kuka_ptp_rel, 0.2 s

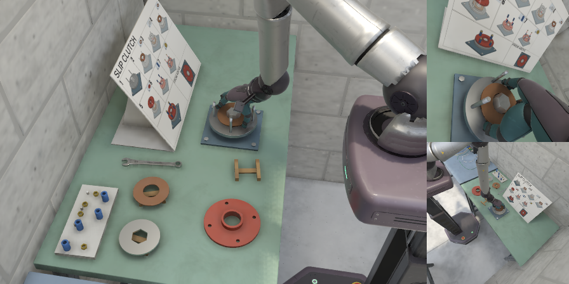R joints 33 69 -13 108 -14 -34 15, 402 -315 918, -5 -6 -100, 82 -58 -1, 89, tips 21 19 124, 23 124 115, 3 121 122, -9 33 67, -20 33 62. Torso joints 927. Base. Camera 308 679 1875, 11 -68 -73, -99 -16 0

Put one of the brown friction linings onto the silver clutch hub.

PTP_REL {A1 0.01, A2 0.31, A3 0.01, A4 -0.18, A5 0.08, A6 -0.12, A7 -0.02}
GRIP(73.6)
